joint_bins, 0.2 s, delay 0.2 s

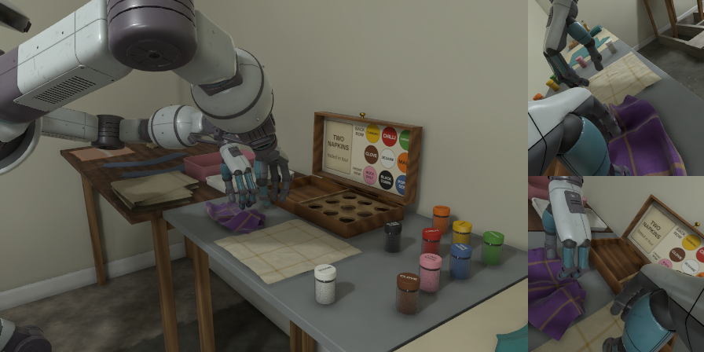R joints -14 120 26 116 79 -27 32, 698 -320 107, 0 0 -100, 91 42 0, 38, tips 21 29 153, 30 87 155, 6 87 154. L joints 99 23 -73 91 88 -64 -31, 713 -128 48, 0 -3 -100, 2 100 -3, 49, tips 21 -24 153, 30 -93 155, 6 -93 155. Torso joints 378. Base. Camera 23 -1224 497, 56 78 -28, 81 -59 -4

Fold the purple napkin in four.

128 128 128 128 128 128 128 81 128 128 128 128 128 128 128 128 128 126 128 128 127 127 129 126 104 128 128 128 128 128 128 128 128 128 128 128 128 128
